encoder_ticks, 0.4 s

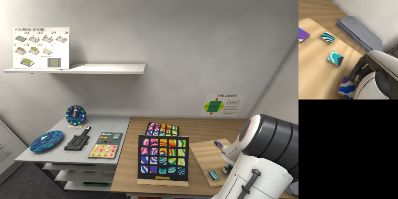R joints 43 20 130 -95 27 116, 388 -401 13, -1 0 -100, 11 -99 0, 27, tips 24 33 155, 23 100 156, 9 62 105, -14 57 94, -30 56 85. Torso joints 500. Base. Camera 31 157 792, 87 2 -50, 3 -100 0
2533,2277,3524,963,2358,3369,27,24,33,155,23,100,156,9,62,105,-14,57,94,-30,56,85,500,0,0,2048

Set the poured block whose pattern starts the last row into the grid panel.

2533,2276,3525,962,2358,3371,7,23,37,154,24,96,156,9,62,104,-14,57,94,-30,56,85,500,0,0,2048
